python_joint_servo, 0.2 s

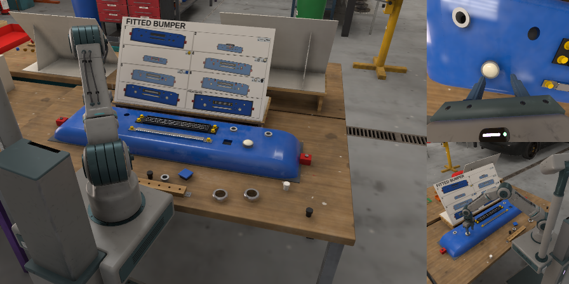R joints -42 48 3 83 -3 49 21, 495 411 104, 0 0 -100, 41 -91 0, 56. Torso joints 578. Base. Camera -504 -559 890, 75 33 -57, 41 -91 0
arm.servo_j([-0.725, 0.843, 0.048, 1.444, -0.045, 0.856, 0.362])
arm.gripper.move(0.056)
torso.move(0.578)
base.move(0.000, 0.000, 0.000)

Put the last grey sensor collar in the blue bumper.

arm.servo_j([-0.679, 0.746, 0.050, 1.642, -0.046, 0.758, 0.326])
